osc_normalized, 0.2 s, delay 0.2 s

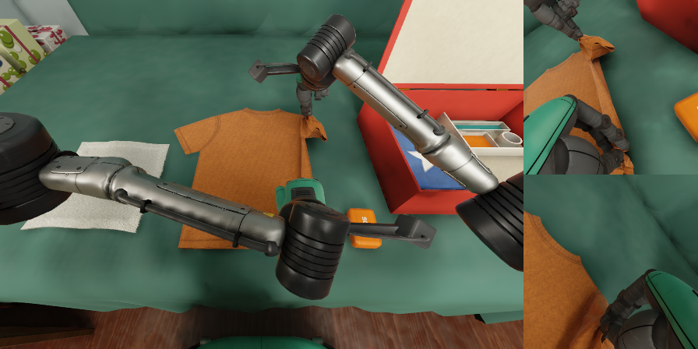R 704 -111 99, -1 -18 -98, 100 -2 -1, 0, tips 17 49 121, 18 56 126, 6 50 123, -10 43 56, -22 42 51. L 446 -92 61, 0 -16 -99, -100 2 0, 0, tips 17 -44 123, 28 -52 125, 8 -52 124, -10 -43 56, -22 -41 51. Base. Head 0 27. Camera 295 0 435, 56 0 -83, 0 -100 0

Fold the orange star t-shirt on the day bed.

[0.000, 0.097, -0.008, -0.031, 0.003, -0.001, 1.00, 0.000, 0.000, 0.000, 0.000, 0.000, 0.000, 0.000, 0.000, 0.000, 0.000, 0.000, 0.000, 0.000, 0.000, 0.000, 0.001, 0.051, 0.000, -0.036, -0.006, -0.001, 1.00, 0.000, 0.000, 0.000, 0.000, 0.000, 0.000, 0.000, 0.000, 0.000, 0.000, 0.000, 0.000, 0.000, 0.000, 0.000, 0.000, 0.000, 0.000, 0.000, 0.000]
